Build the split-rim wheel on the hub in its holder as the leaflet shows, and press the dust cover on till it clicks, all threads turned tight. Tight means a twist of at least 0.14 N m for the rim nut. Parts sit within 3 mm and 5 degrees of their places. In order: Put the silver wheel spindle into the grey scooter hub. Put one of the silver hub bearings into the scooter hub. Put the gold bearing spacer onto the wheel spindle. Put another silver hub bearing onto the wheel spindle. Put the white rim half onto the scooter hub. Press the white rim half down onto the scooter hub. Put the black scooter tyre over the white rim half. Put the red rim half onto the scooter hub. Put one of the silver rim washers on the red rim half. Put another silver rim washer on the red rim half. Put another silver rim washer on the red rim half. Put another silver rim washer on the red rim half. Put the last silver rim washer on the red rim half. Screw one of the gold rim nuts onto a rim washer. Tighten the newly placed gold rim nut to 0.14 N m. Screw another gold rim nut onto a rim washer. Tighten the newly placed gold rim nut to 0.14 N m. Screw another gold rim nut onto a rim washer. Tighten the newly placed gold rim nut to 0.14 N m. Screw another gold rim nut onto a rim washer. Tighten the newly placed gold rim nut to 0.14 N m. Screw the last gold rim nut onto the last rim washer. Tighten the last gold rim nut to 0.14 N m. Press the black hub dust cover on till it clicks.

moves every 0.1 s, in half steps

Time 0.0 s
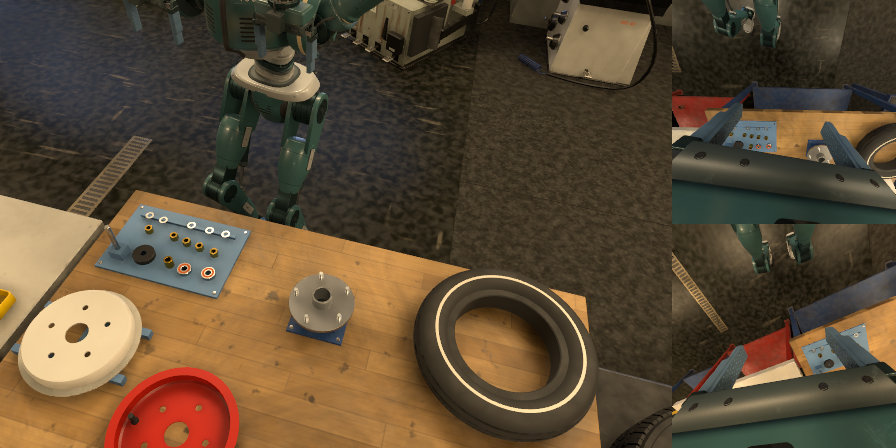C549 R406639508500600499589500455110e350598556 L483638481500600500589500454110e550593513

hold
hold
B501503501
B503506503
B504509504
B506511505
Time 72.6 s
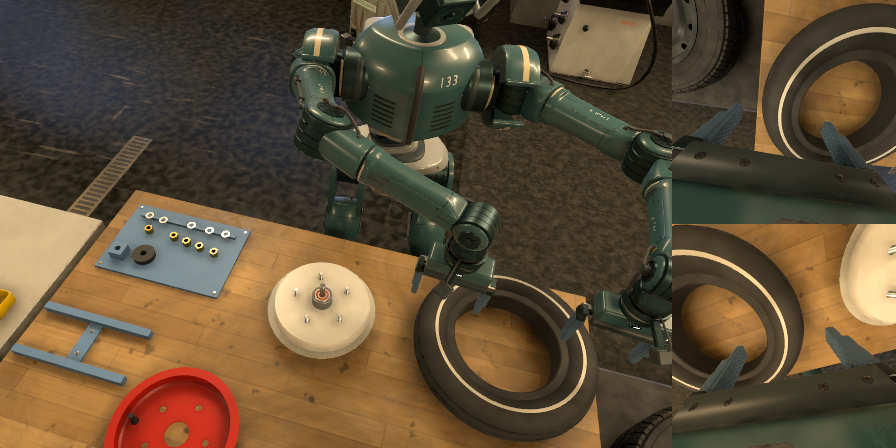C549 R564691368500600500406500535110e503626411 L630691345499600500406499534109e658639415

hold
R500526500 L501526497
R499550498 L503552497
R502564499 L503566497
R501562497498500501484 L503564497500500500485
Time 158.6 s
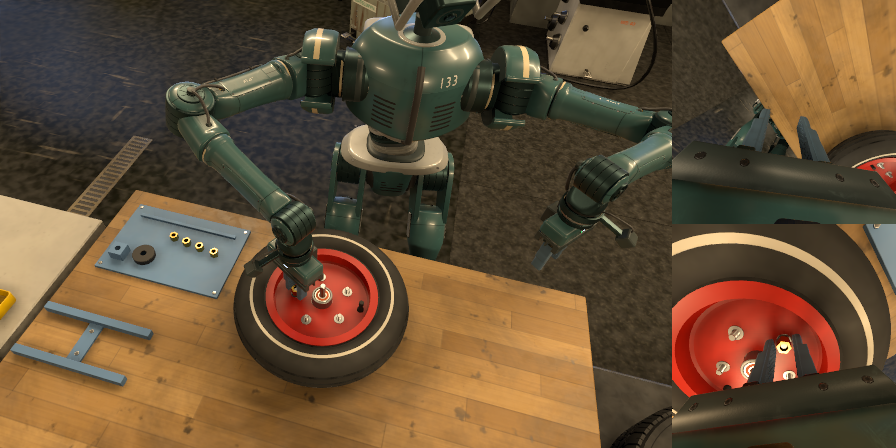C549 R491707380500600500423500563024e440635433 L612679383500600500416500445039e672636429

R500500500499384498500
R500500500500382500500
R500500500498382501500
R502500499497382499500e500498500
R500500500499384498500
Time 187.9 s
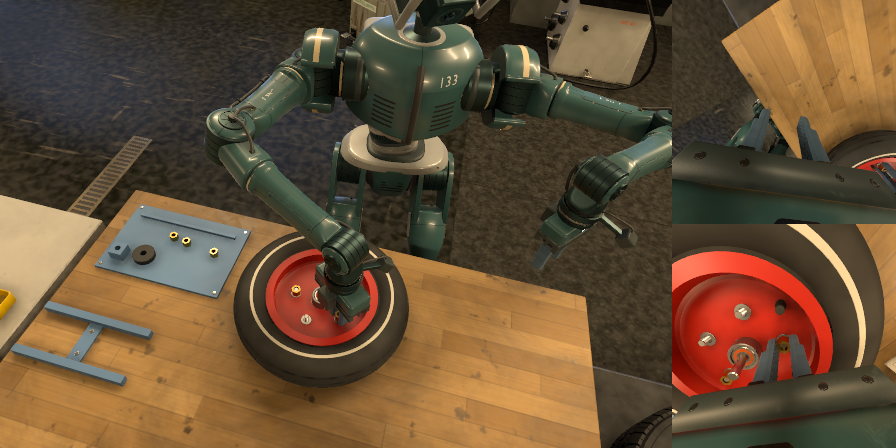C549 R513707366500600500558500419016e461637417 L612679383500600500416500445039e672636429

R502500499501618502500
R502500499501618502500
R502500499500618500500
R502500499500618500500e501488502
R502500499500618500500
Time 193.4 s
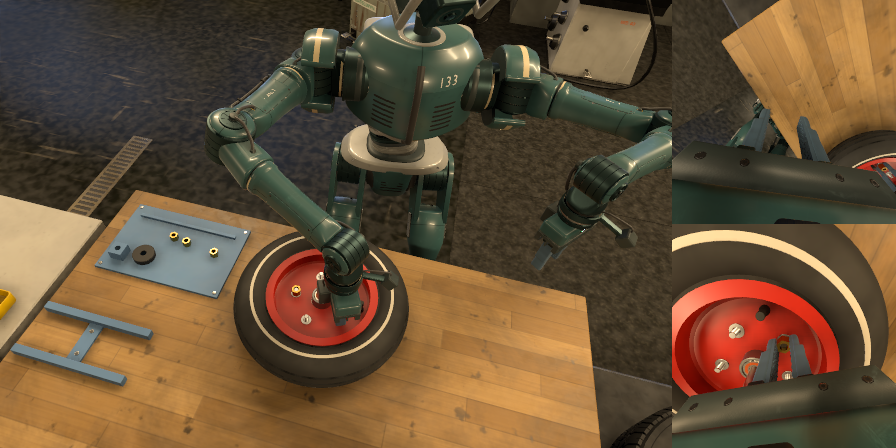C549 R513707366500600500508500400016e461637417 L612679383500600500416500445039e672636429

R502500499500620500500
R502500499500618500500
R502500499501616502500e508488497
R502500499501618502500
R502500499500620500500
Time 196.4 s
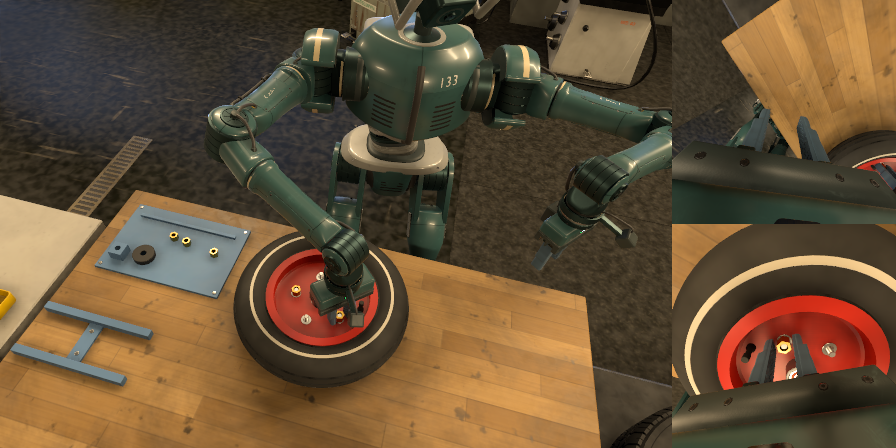C549 R514708366500600500417500445024e461636417 L612679383500600500416500445039e672636429

R500502500498382501500
R500500500500384500500
R500500500500384500500
R500500500499384498500
R500500500499382498500
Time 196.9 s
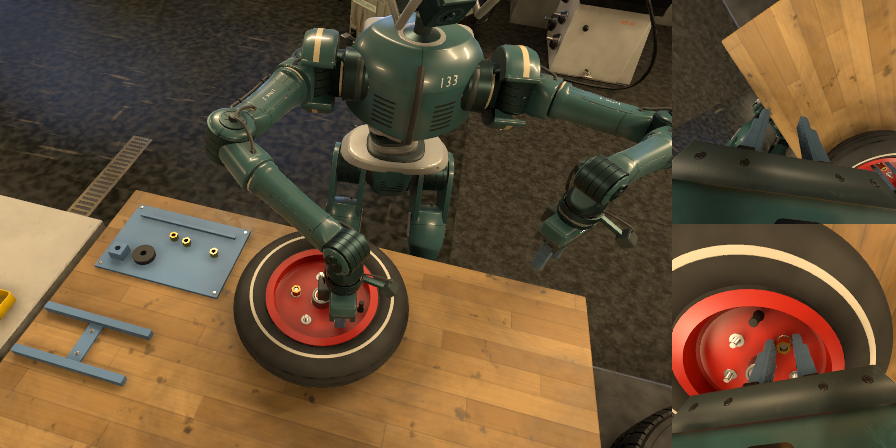C549 R514708366500600500499500400024e461637417 L612679383500600500416500445039e672636429

R500500500500382500500
R500500500500382500500e502500499
R500500500500382500500
R500500500500384500500
R500500500500382500500
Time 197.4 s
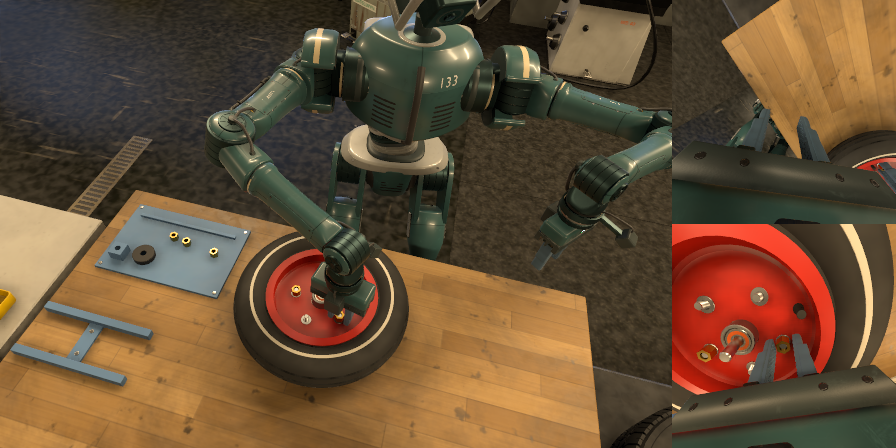C549 R514708366500600500593500464024e461639417 L612679383500600500416500445039e672636429

R500500500500382500500
R499500498499398498476
R500500500500478500500
R500500500500564500500e502490499
R500500500500606500500
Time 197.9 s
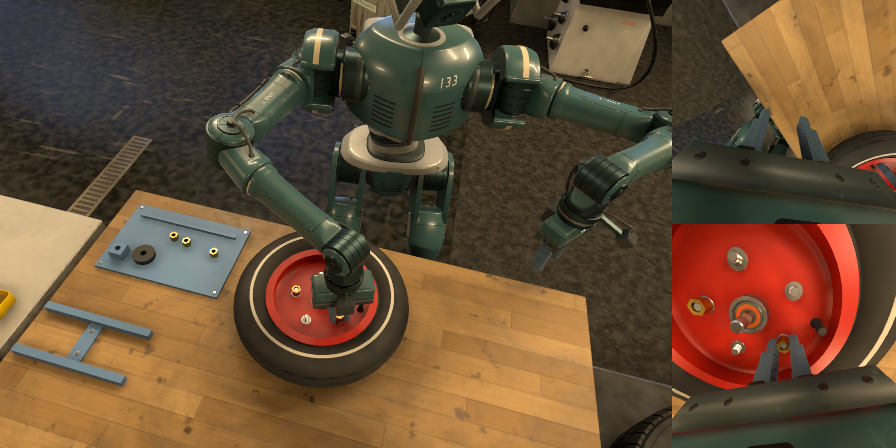C549 R514708366500600500600500503016e460639417 L612679383500600500416500445039e672636429

R500500500500612500500
R500500500500614500500
R502500499500614500500
R502500499502612499500
R502500499502614499500e504492499
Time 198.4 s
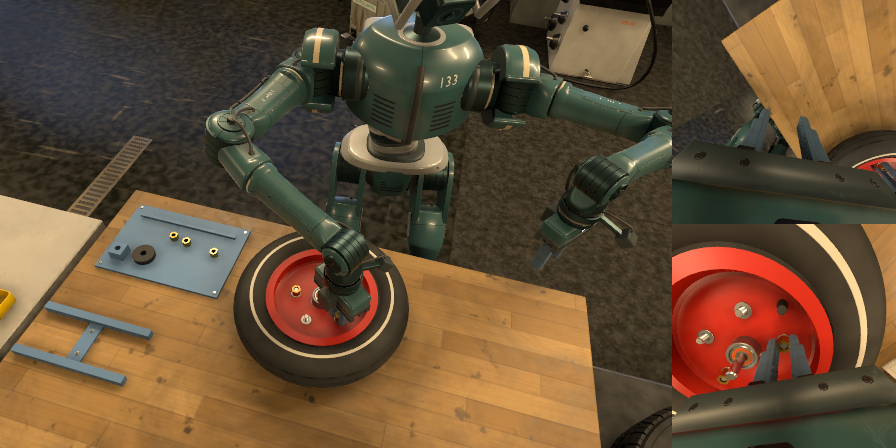C549 R513708366500600500553500415016e460638417 L612679383500600500416500445039e672636429

R502500499501614502500
R502500499501612502500
R502500499500612500500
R502500499500612500500
R502500499500614500500e506486498
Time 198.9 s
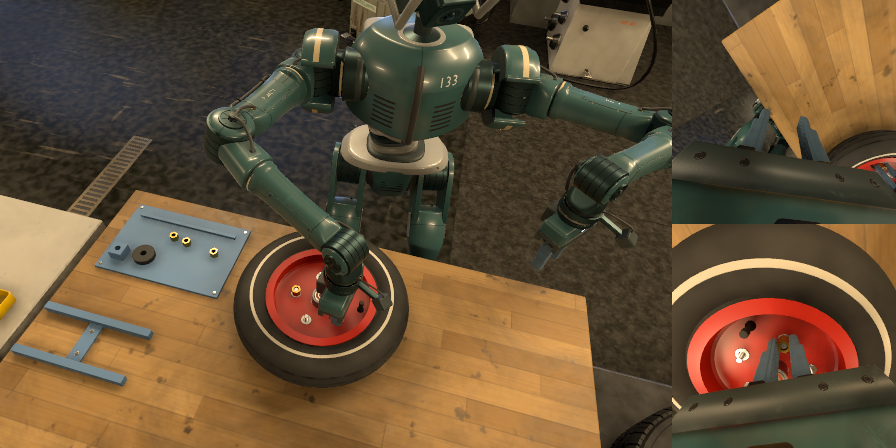C549 R513708366500600500452500412016e461637417 L612679383500600500416500445039e672636429

R502500499500616500500
R501500497500614500500
R501500497503612501500
R501500497503612501500
R501500497500612500500
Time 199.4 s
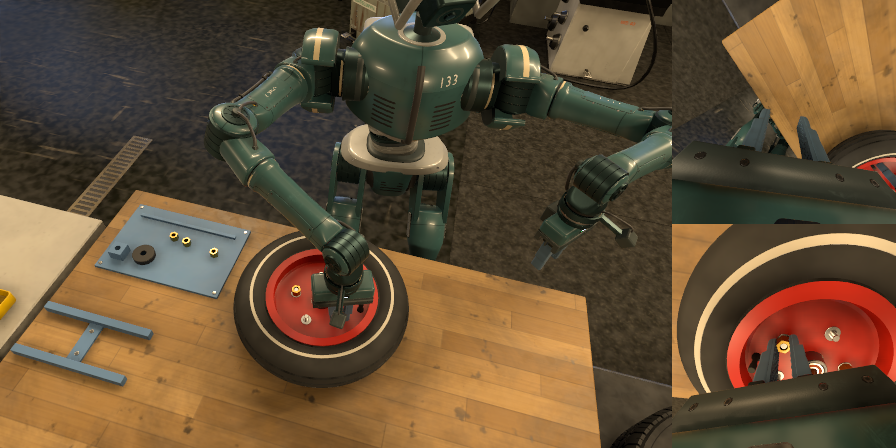C549 R514708366500600500400500499016e462634417 L612679383500600500416500445039e672636429

R501500497500614500500
R501500497500606500500
R501500497500566500500
R499500498500524500500
hold
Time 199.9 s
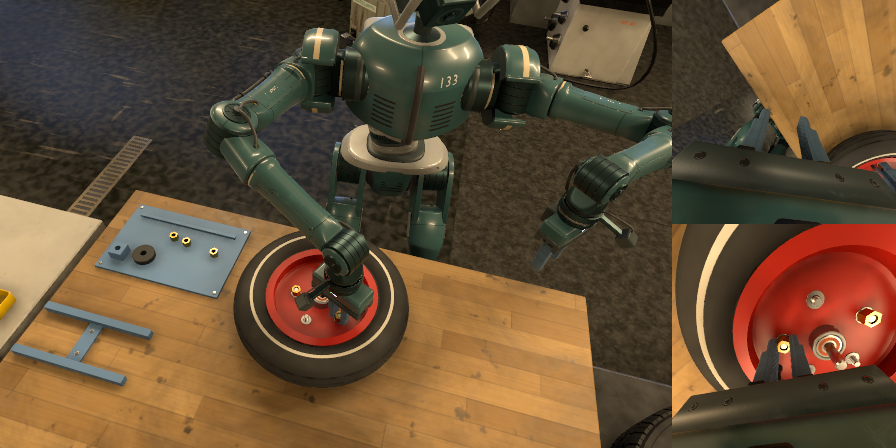C549 R514708366500600500423500564016e462633417 L612679383500600500416500445039e672636429

hold
R499500498500502500510
hold
hold
hold
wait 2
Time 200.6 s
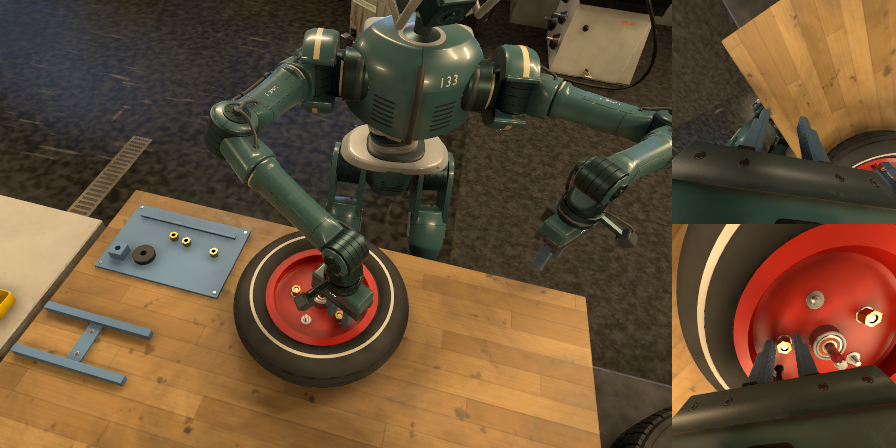C549 R514708366500600500424500565026e462633417 L612679383500600500416500445039e672636429

R497474503500488500500
R490446508500476500500e488466513
R474434516500466500500
R455438529500458500500
R436452540500454500500
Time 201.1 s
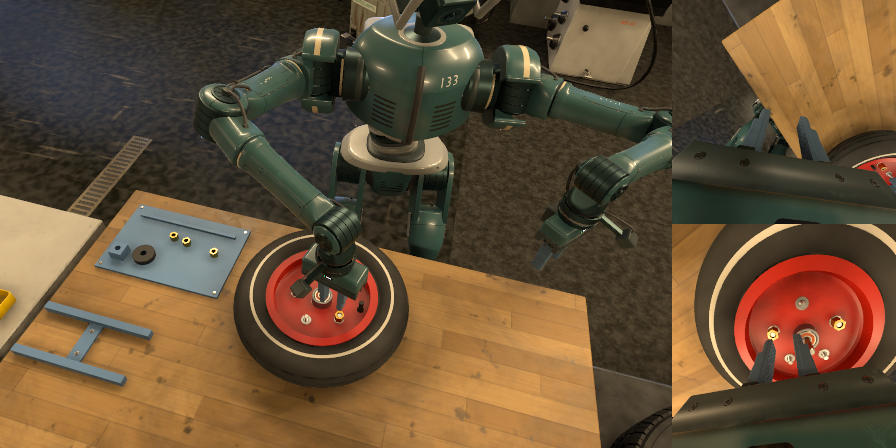C549 R510697368500600500413500549026e456626422 L613679383500600500416500445039e672636429

R419468548500456500500
R406484557500456500500
R400494564500454500500
R396500565500454500500
R394500566502456499500
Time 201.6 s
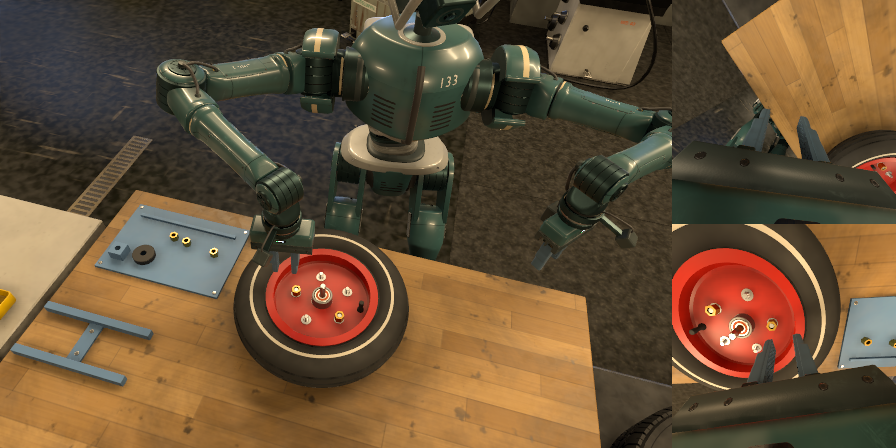C549 R483691385500600499400500505026e434627442 L612679383500600500416500445039e672636429

R392502566502456499500
R394504566500454500500e448522604
R396508565501454502500
R397512562501454502500
R397522562500454500500
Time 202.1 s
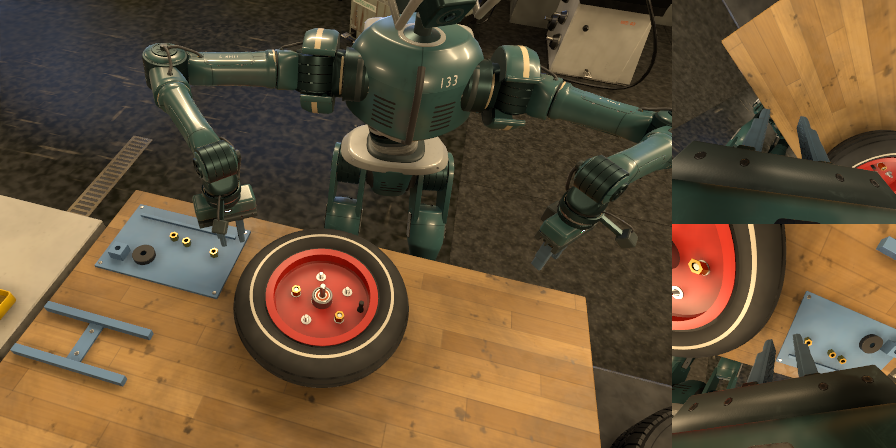C549 R454693402500600500407500463026e421636470 L612679383500600500416500445039e672636429

R401530561500454500500
R403540560501456502500
R408548556501456502500
R419552548500458500500
R439548537500464500500
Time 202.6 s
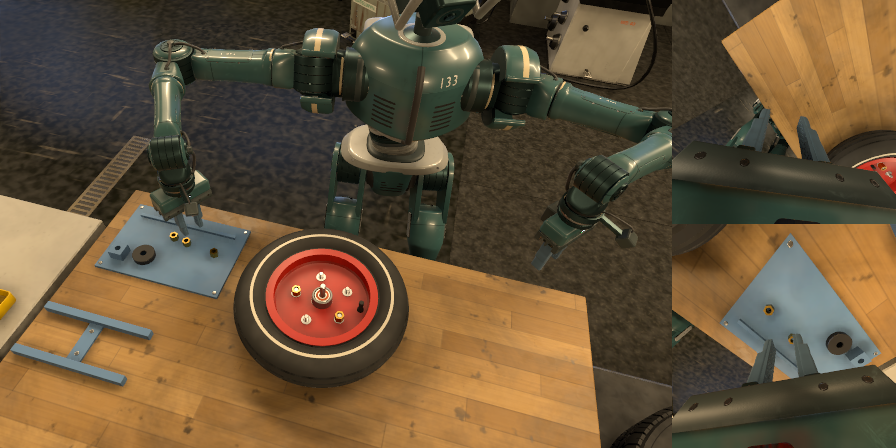C549 R429704418501600500429500429026e419646493 L612679383500600500416500445039e672636429

R461540522501474502500
R483530511501484502500
R494516502500492500500
R498506501
hold
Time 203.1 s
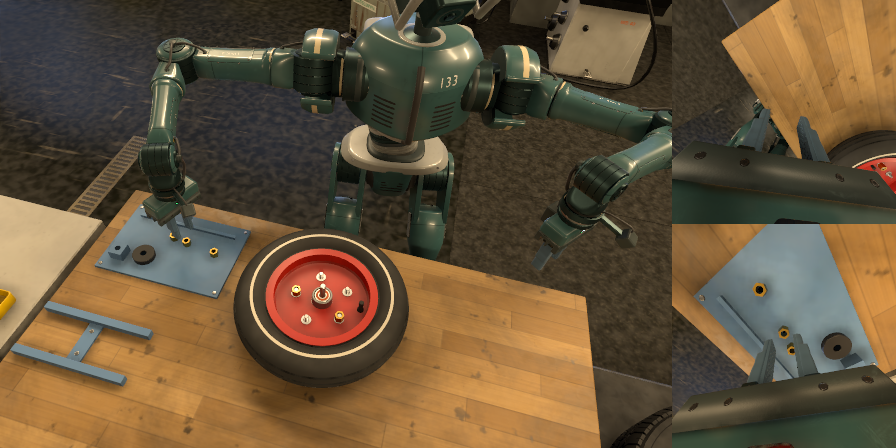C549 R424710421500600500440500420026e419647496 L612679383500600500416500445039e672636429

hold
hold
R500520500500496500500
R499540503500494500500
R499546503
R500540500498498501500
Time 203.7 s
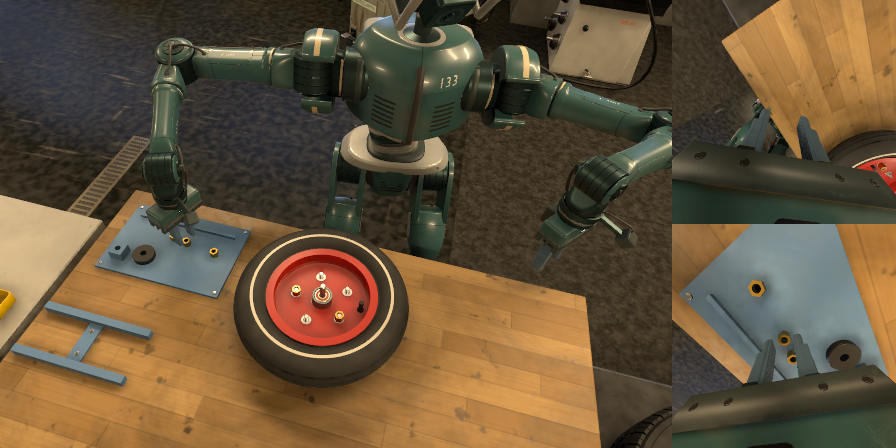C549 R423718422500600500442500418026e419647495 L612679383500600500416500445039e672636429

R500534500
R500528500500500500500
R500516500
hold
hold
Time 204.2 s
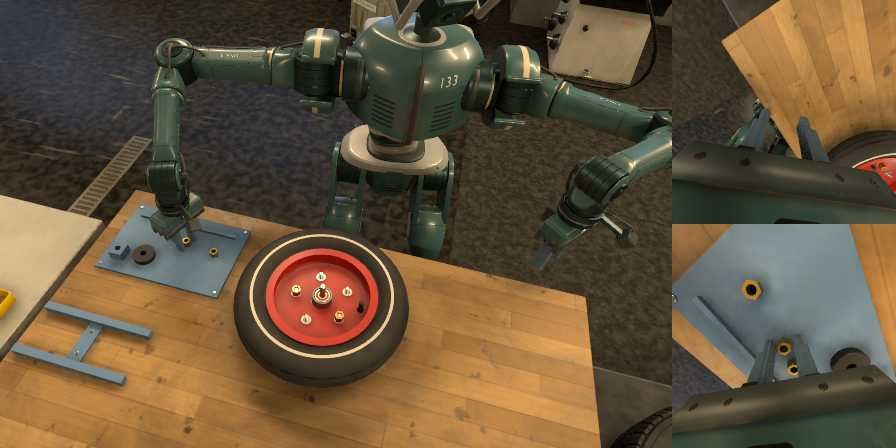C549 R423723422500600500443500418026e419647494 L612679383500600500416500445039e672636429

R500502500500500500474
hold
hold
hold
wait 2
R506472498
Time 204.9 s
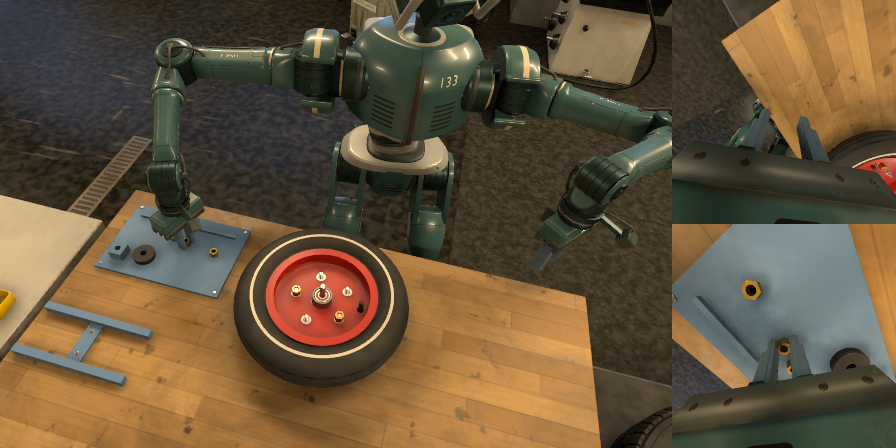C549 R423723421500600500443500418016e419647494 L612679383500600500416500445039e672636429

R515442495500494500500
R536420487500470500500
R555416480500440500500
R575420471500418500500
R588430466502406499500
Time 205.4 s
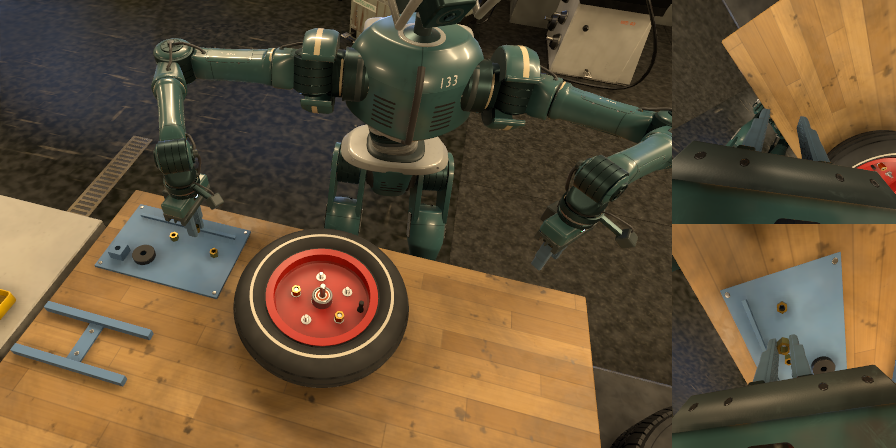C549 R435704417500600499478499402016e419645491 L612679383500600500416500445039e672636429

R597442463502400499500e502470429
R599456462500400500500e507462423
R603468461500402500500e511454418
R607476460499402498500
R610484456499400498500
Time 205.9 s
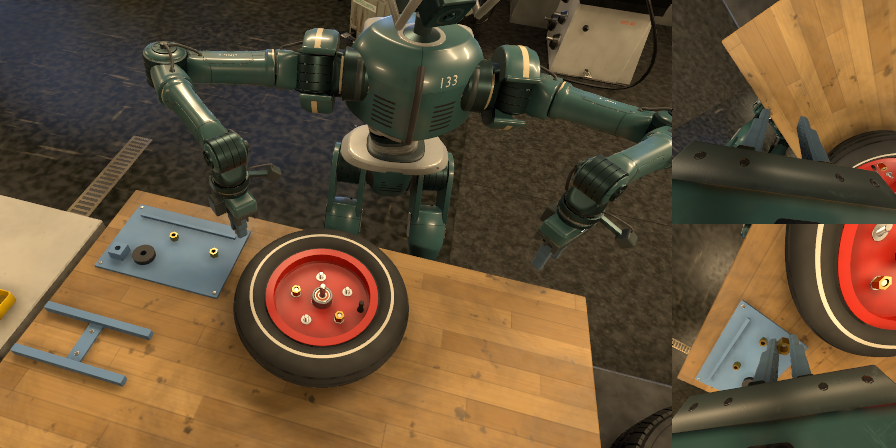C549 R463692406500600500566500425016e421635469 L612680383500600500416500445039e672636429

R610494458499402498500
R612500458499402498500
R608502457499402498500e556474401
R600512460499402498500
R592524465499402498500
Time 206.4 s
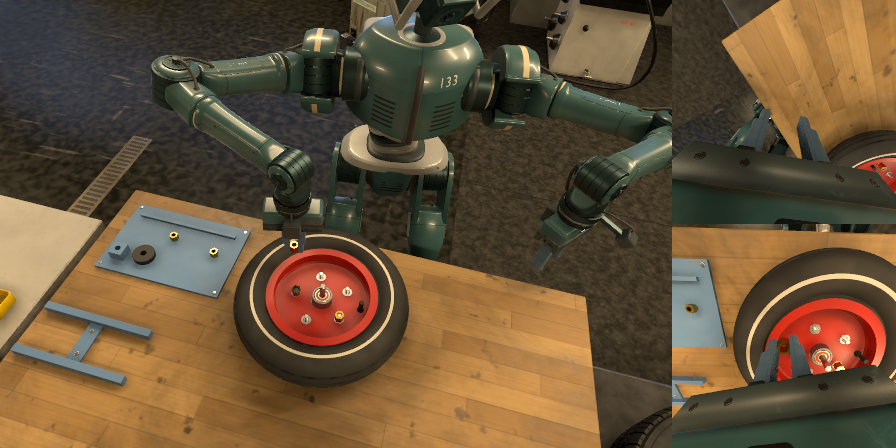C549 R490691396500600500600500499016e434628442 L612679383500600500416500445039e672636429

R569538473499410498500
R548546481497420499500
R524542491497442499500e521514475
R509532497500462500500
R501518497500480500500
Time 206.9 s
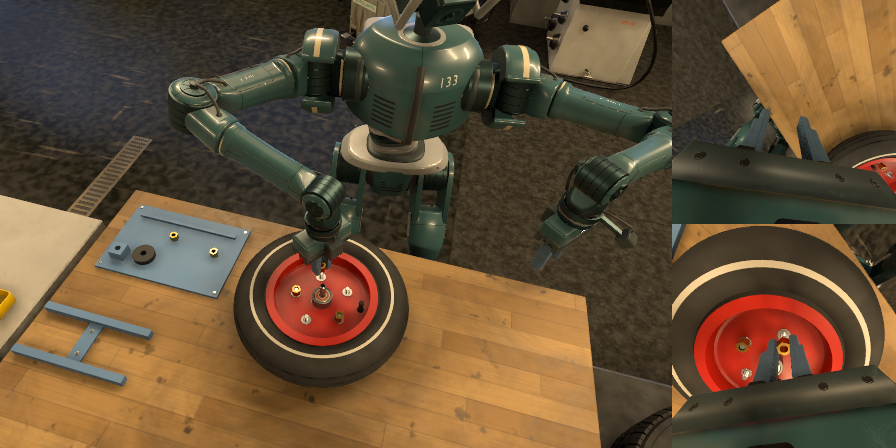C549 R504702391500600500575500566016e443631431 L612679383500600500416500445039e672636429

hold
hold
hold
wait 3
R501510502
R501520502
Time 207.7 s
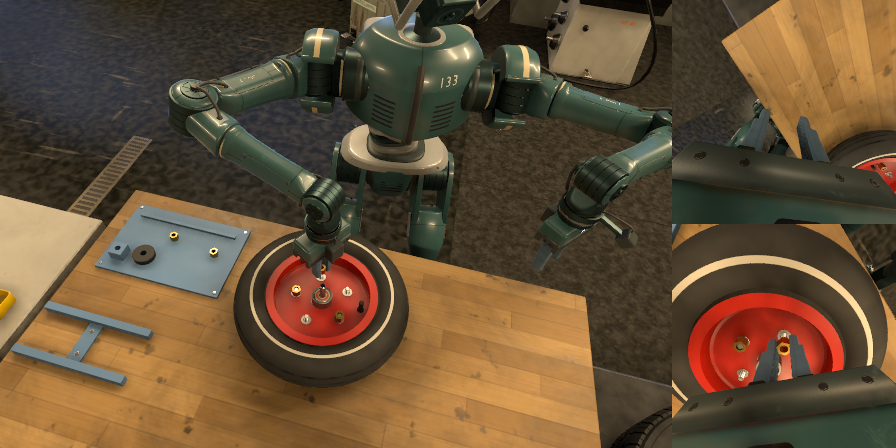C549 R504704391500600500573500568016e443632431 L612679383500600500416500445039e672636429

R501522502
R502518499
hold
R500504500
hold
hold
